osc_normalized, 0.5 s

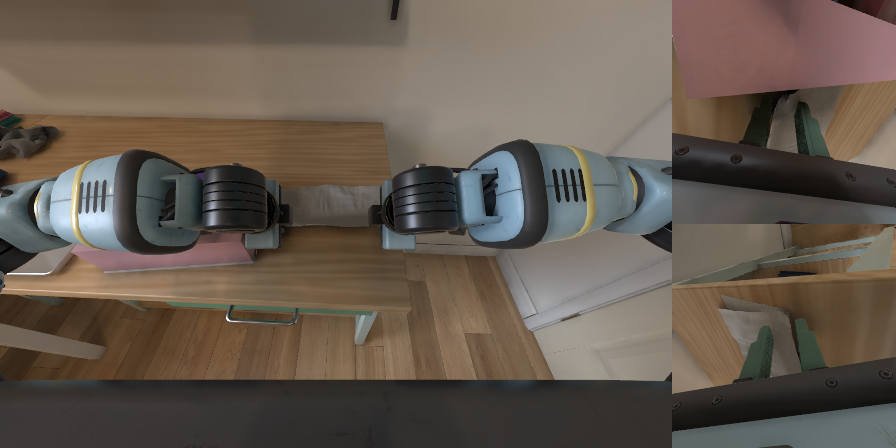R 497 -100 32, 53 1 -85, -85 0 -53, 26. L 499 122 30, 53 1 -85, 85 2 53, 26. Base. Head 0 52. Camera 203 0 402, 62 0 -79, 0 -100 0

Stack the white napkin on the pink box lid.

[-0.085, -0.002, 0.056, 0.000, 0.000, 0.000, 0.53, -0.087, -0.001, 0.057, 0.000, 0.000, 0.000, 0.53, 0.000, 0.000, 0.000, 0.000, 0.000]
